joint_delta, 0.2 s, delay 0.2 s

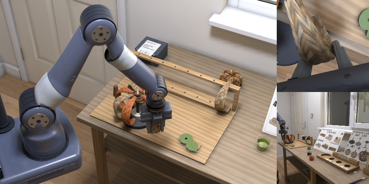R joints 11 43 101 7 36 -91, 460 -63 854, 3 7 -100, 96 -26 1, 40. Torso joints 521. Base. Camera -55 -1100 2115, 29 67 -68, 91 -41 -2

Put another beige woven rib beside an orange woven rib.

R424492534501476525490 B500500500
